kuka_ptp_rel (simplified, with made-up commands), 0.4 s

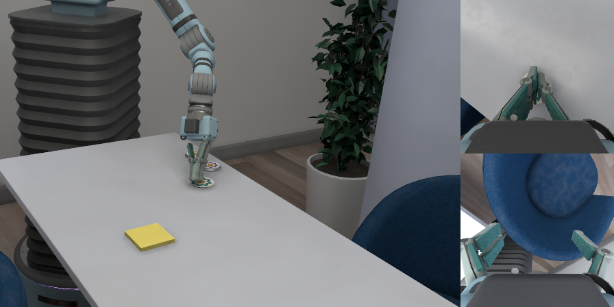R joints 62 0 32 0 -94 0, 551 -213 901, 0 0 -100, 0 -100 0, 120. L joints 4 40 71 42 -52 -31, 413 481 766, 46 7 -88, -25 -95 -21, 0. Torso joints 388. Camera 1648 745 1323, -92 -13 -36, -17 98 7

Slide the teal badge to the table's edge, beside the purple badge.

R: PTP_REL {A1 -0.26, A2 0.01, A3 0.61, A4 -0.01, A5 -0.33, A6 0.02}
L: PTP_REL {A1 -0.43, A2 5.35, A3 -9.08, A4 8.17, A5 4.97, A6 -6.57}
L: GRIP(5.0)
